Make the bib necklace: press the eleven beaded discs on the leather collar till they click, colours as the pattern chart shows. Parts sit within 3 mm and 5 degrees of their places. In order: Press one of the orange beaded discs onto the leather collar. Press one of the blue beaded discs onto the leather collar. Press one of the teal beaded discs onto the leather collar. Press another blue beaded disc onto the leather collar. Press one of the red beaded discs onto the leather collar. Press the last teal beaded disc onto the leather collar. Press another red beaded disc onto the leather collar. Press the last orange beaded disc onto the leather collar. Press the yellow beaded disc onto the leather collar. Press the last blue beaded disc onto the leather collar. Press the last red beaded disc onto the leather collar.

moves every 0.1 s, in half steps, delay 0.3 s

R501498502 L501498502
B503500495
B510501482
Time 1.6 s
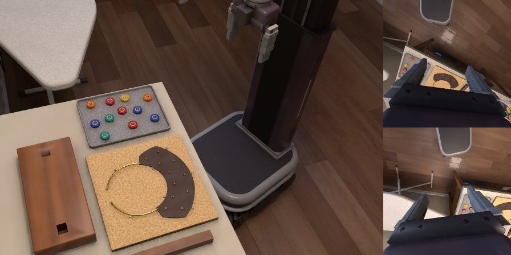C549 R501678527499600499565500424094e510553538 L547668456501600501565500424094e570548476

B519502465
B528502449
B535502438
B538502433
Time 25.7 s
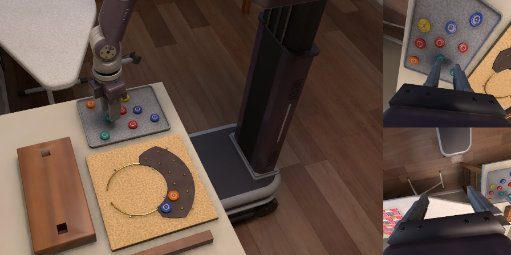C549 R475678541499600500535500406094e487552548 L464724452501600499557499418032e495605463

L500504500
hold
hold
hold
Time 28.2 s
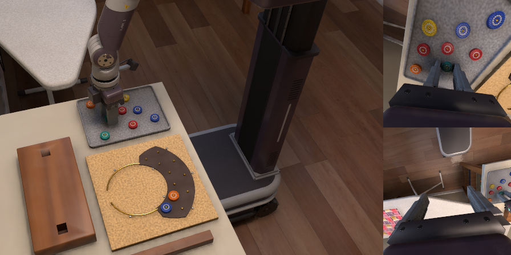C549 R475678541499600500535500406094e487553548 L462733454500600500557500418025e494614464

L500472500
L512456492
L533450480
L551450461
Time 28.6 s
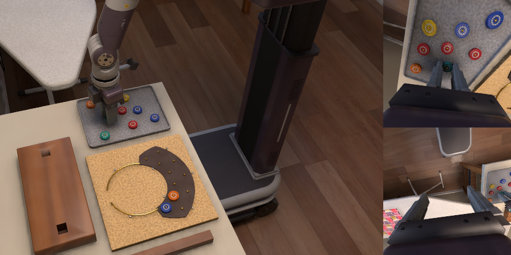C549 R475678541499600500535500406094e487553548 L462731454500600500557500418024e494613464

L568458447
L578470438
L583482437
L583490437
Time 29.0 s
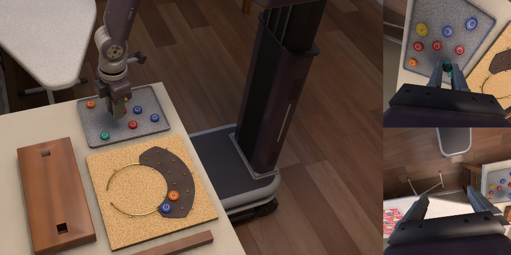C549 R475678541499600500535500406094e487553548 L469721448499600500557500418024e497602460

L583496437
L583502437
L581508438
L575512443
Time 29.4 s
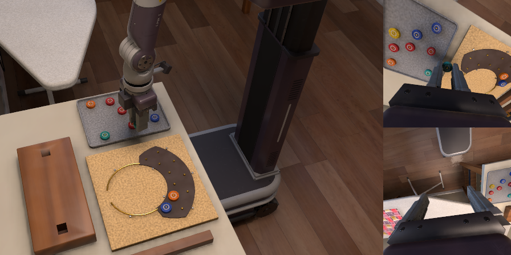C549 R475678541499600500535500406094e487553548 L486718435499600500557501418024e505595449

L564516452
L546518465
L531518478
L516514488
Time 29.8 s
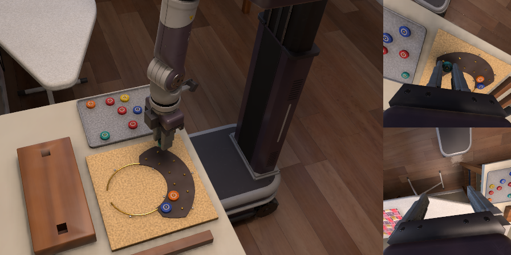C549 R475678541499600500535500406094e487553548 L502720421499600501557501418024e517596435

L509510498
L503506500
hold
hold
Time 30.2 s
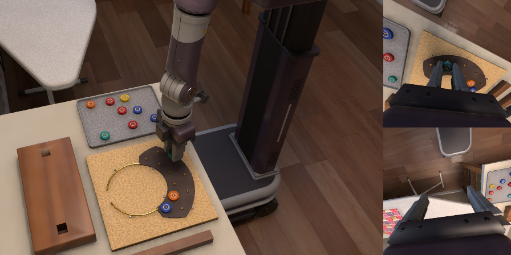C549 R475678540499600500535500406094e487553548 L506723418500600500557500418024e519598432

hold
hold
hold
L501498504
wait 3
L501512502
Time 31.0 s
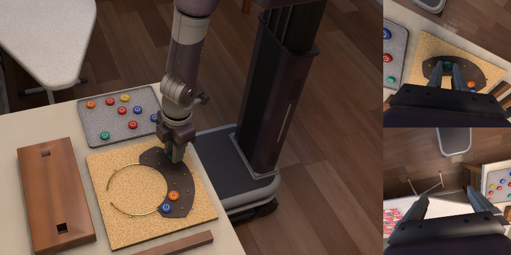C549 R475678541499600500535500406094e487553548 L507724418500600500557500418024e519599432

L504524502
L504524502
L501516502
L501512502
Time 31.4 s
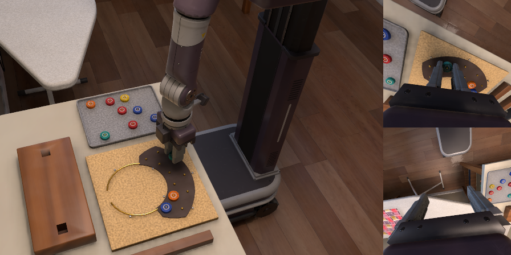C549 R475678541499600500535500406094e487553548 L507727418500600500557500418024e519602432

L503512503
hold
hold
hold
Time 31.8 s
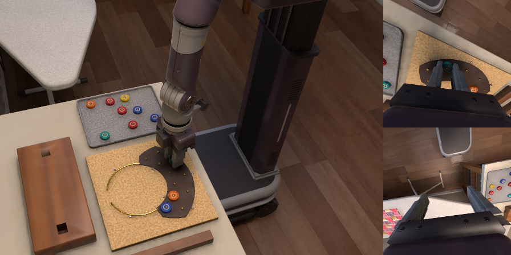C549 R475678541499600500535500406094e487552548 L507730418500600500557500418024e519605432

L503506503500500500514
L503502503500500500508
L501498502
L501488502
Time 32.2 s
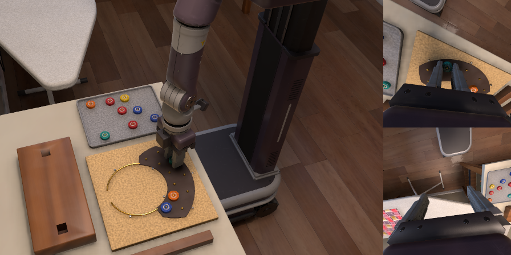C549 R475678541499600500535500406094e487553548 L507730418500600500557500418036e519605432

L503476503
L500464506
L488464526
L472470550
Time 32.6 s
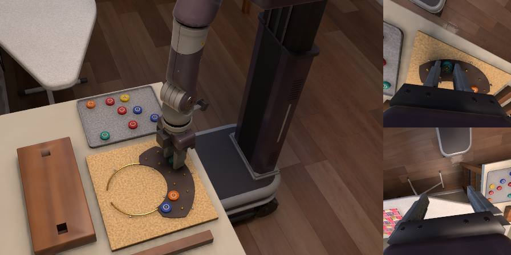C549 R475678540499600500535500406094e487553548 L507728418500600500557500418032e519603432

L458478573
L448482590
L443490599
L444496601
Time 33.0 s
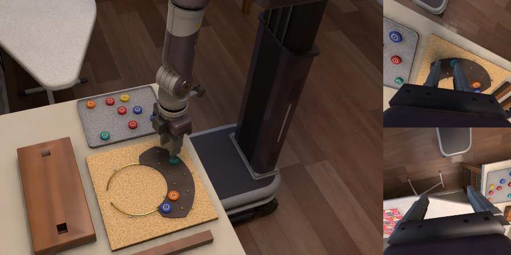C549 R475678540499600500535500406094e487553548 L502722427500600500557500418032e514597438

L443502599
L446506597
L454512585
L464516568
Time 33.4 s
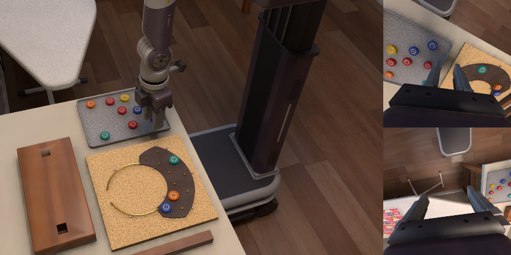C549 R475678541499600500535500406094e487553548 L492721444500600499557499418032e506595450

L474518546
L485516529
L493514514
L500510506
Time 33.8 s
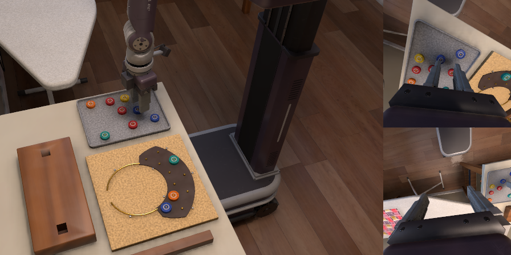C549 R475678541499600500535500406094e487553548 L482724461501600499557499418032e498599466

L501504502501500502500
hold
hold
hold
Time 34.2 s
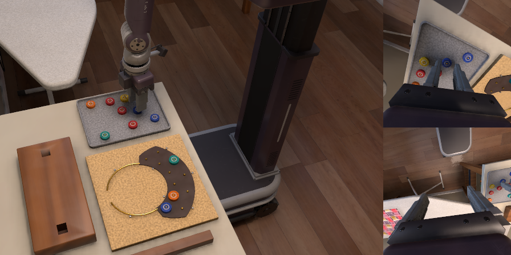C549 R475678541499600500535500406094e487553548 L481727463500600500557500418032e497601467

L500510500
L500520500
L502522499
L502516499
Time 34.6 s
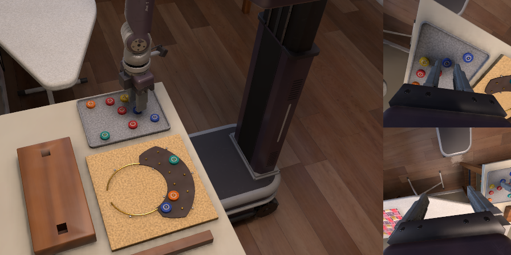C549 R475678541499600500535500406094e487553548 L481727463500600500557500418032e497601467

L501512502
L501508502
hold
hold
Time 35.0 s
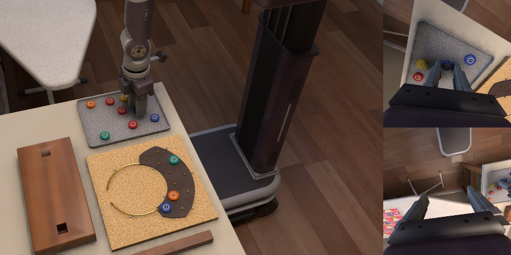C549 R475678541499600500535500406094e487553548 L481732462500600500557500418032e497606467

hold
hold
L501498502500500500468
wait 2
L503500500
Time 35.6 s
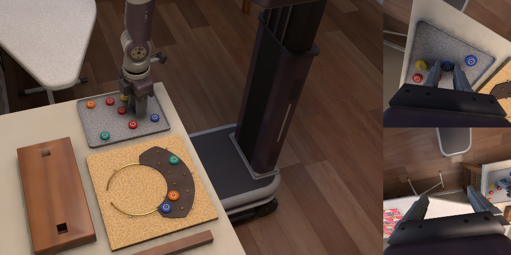C549 R475678541499600500535500406094e487553548 L481732462500600500557500418032e497607467

L503496500
L503482500
L503464497
L512450477
L521444450
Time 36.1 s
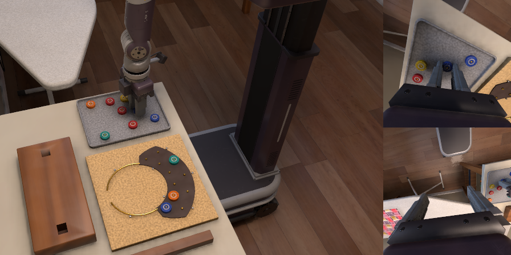C549 R475678541499600500535500406094e487553548 L481732462500600500557500418024e497606467

L528452423
L535464406
L539480398
L540492397
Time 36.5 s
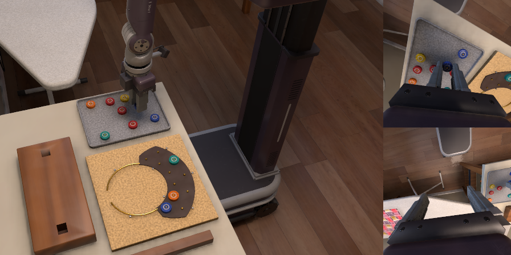C549 R475678541499600500535500406094e487553548 L483722456499600500557501418024e501596459

L540502397
L538506401
L535510415
L528514431
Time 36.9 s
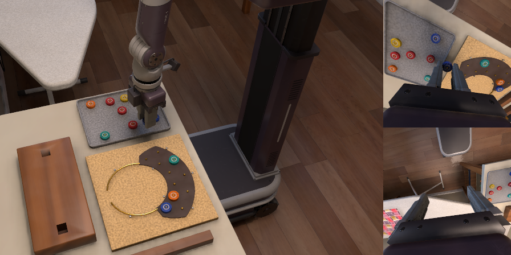C549 R475678541499600500535500406094e487553548 L491718435500600501557501418024e509594444

L520518456
L512516474
L506512489
L503510497
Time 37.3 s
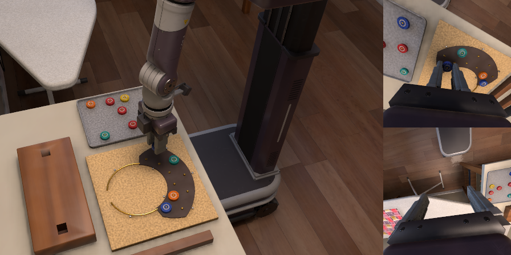C549 R475678540499600500535500406094e487553548 L497721418500600501557501418024e515599435

hold
hold
hold
L501512502
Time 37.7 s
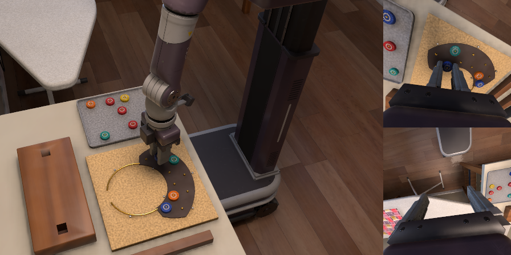C549 R475678541499600500535500406094e487553548 L498724416500600501557500418024e516601433

L502524499
L502524499
L501516502
L501512502
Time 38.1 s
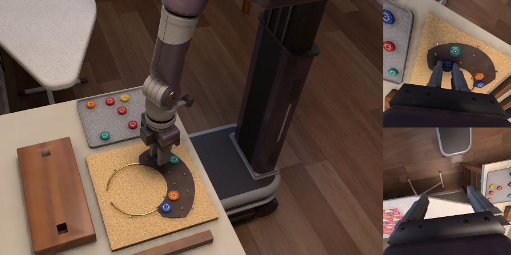C549 R475678541499600500535500406094e487553548 L498725416500600501557500418024e515602433

L501510502
L501508502
hold
hold
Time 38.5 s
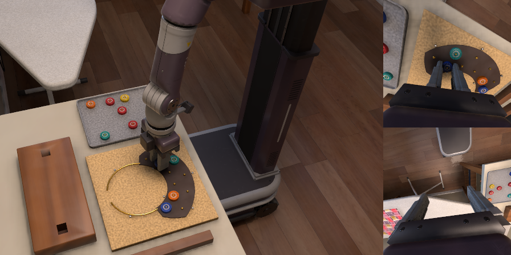C549 R475678540499600500535500406094e487553548 L498730415500600501557501418024e515607433

L501504502500500500514
L501502502500500500508
L501500502
L501490502
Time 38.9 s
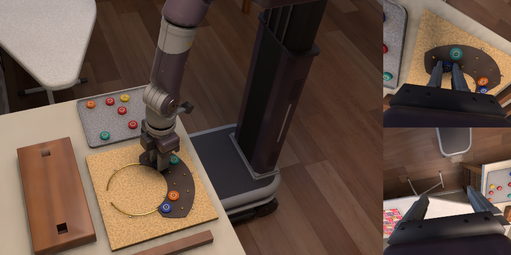C549 R475678541499600500535500406094e487553548 L498730415500600500557500418024e515607433

L503476503
L501464507
L487462527
L471468552
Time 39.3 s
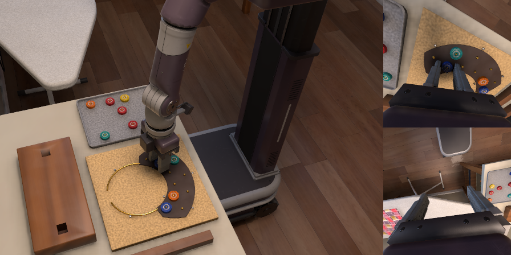C549 R475678540499600500535500406094e487553548 L498730415500600501557500418032e515607433

L455476576
L444482594
L440490605
L443496605
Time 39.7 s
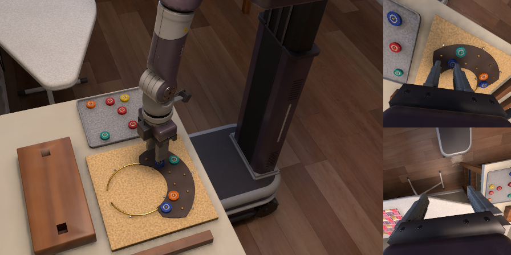C549 R475678540499600500535500406094e487553548 L494722422500600500557500418032e511599440

L443502605
L443506602
L451512587
L460516569
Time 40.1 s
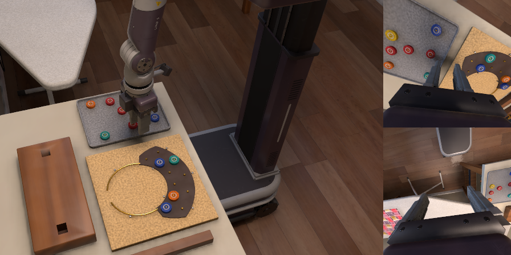C549 R475678541499600500535500406094e487553548 L483721440500600499557499418032e503597451

L472520548
L485518529
L493514514
L500510506
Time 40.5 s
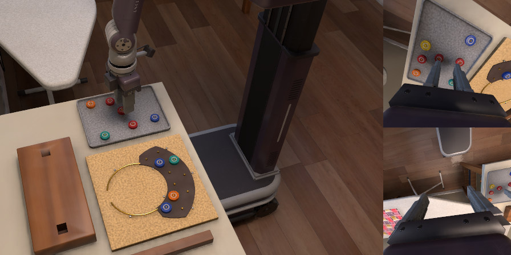C549 R475678541499600500535500406094e487553548 L472723458501600499557499418032e496601465

hold
hold
hold
hold
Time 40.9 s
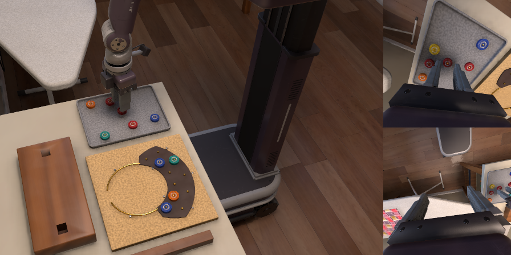C549 R475678541499600500535500406094e487552548 L470727462500600500557500418032e495604468

hold
L502498499
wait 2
L503500500
hold
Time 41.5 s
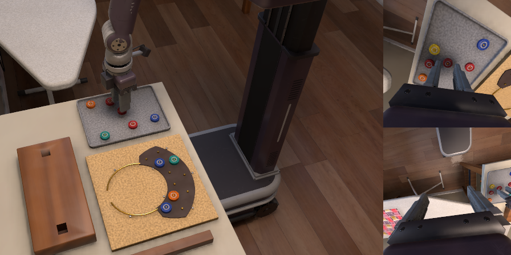C549 R475678541499600500535500406094e487553548 L470727462500600500557500418032e495604468

L503500500
L503508500
L503518500
L503520500
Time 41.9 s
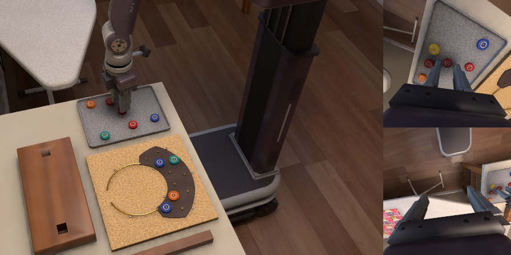C549 R475678541499600500535500406094e487553548 L470727462500600500557500418032e495605468

L502516499
L502512499
L503508500
hold
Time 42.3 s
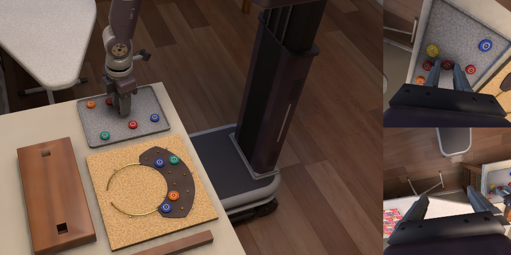C549 R475678541499600500535500406094e487553548 L470731462500600500557500418032e495608468

L501500502
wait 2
L500498500500500500468
hold
L503498500
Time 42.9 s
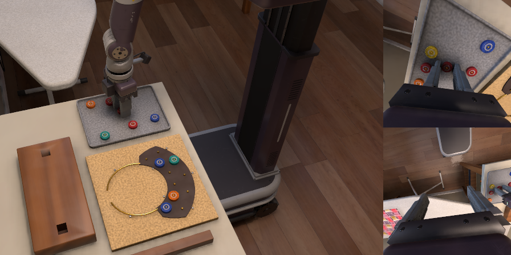C549 R475678541499600500535500406094e487553548 L470733462500600500557500418032e495610468

hold
L503496500
L501480502
L503464497
L516458476500514500500
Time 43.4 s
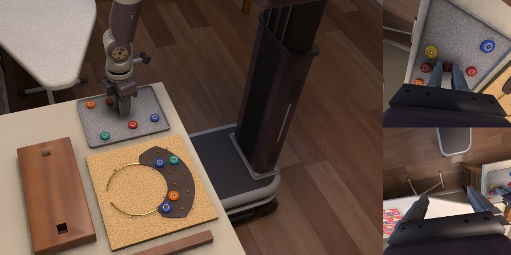C549 R475678541499600500535500406094e487553548 L470733461500600500557500418024e495610467

L529458451500528500500
L542462424500532500500
L552466407499534498500
L557474398499534498500
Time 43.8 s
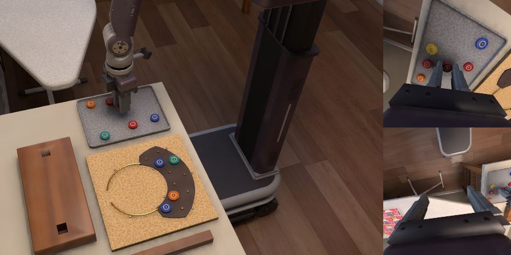C549 R475678541499600500535500406094e487553548 L471727460500600500554500416024e496604466

L557480398499534498500
L558486399499536498500
L557490401496536498500
L556494399496534498500
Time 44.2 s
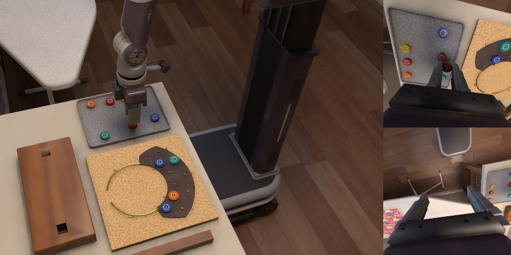C549 R475678541499600500535500406094e487553548 L481720442499600501532501405024e503597452

L557498398497534500500
L557502398499534498500
L558504399499534498500
L557506401497536500500
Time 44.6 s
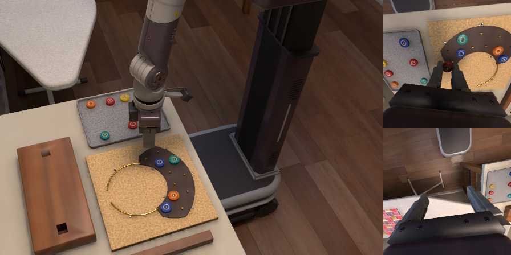C549 R475678541499600500535500406094e487553548 L492718421500600501508501400024e512596438

L555508402497536500500
L547510414496534498500
L537512433496532498500
L526514457497524500500
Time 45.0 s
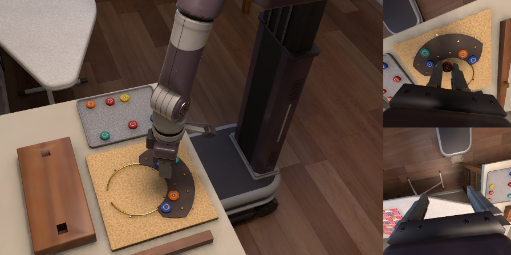C549 R475678540499600500535500406094e487553548 L505719397499600501479501402024e526601423

L517516474497516500500
L508512488
L502508499
L500504503500500500500
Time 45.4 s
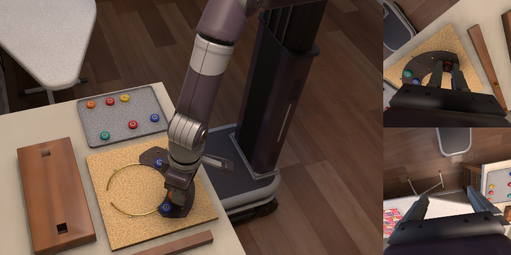C549 R475678540499600500535500406094e487553548 L511722385500600501461501408024e530606419

hold
L501498502
hold
L501500502
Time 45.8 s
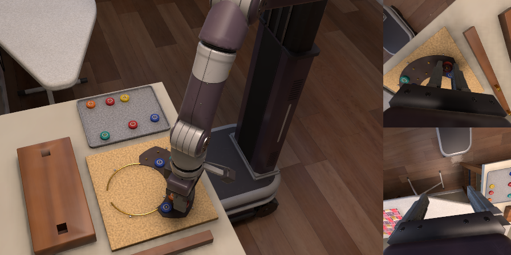C549 R475678541499600500535500406094e487553548 L512724384500600500458500409024e531609419

L500510503
L498522504
L498522504
L500516503
L501512502
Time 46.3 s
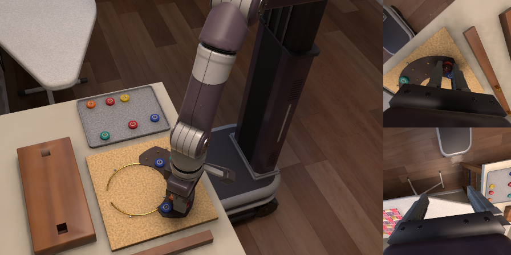C549 R475678540499600500535500406094e487553548 L512726384500600500458500409024e531610418

L503512503
hold
hold
hold
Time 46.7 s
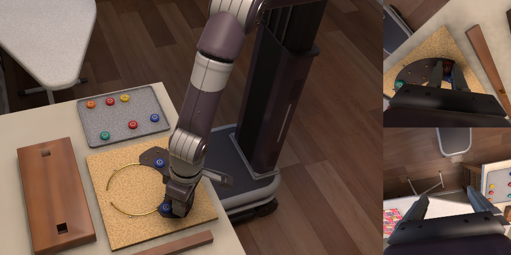C549 R475678540499600500535500406094e487553548 L512730384500600500458500409024e530615418

L501504502500500500514
L501502502500500500508
L501498502
L501490502
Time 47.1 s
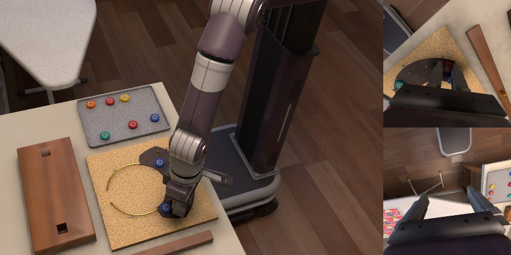C549 R475678541499600500535500406094e487553548 L512730384500600500458500409024e531615418

L501476504
L498462507498502501500
L483464523500510500500
L464470541500518500500
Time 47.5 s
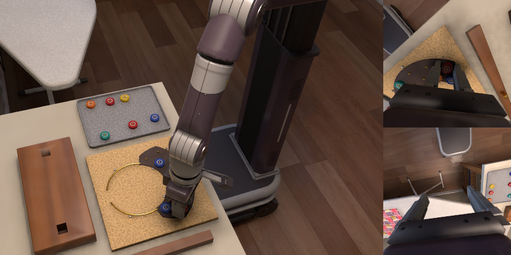C549 R475678540499600500535500406094e487553548 L512730384500600500458501409032e531615418

L443478562500522500500
L431482576500522500500
L424486584502522499500
L424488584500522500500
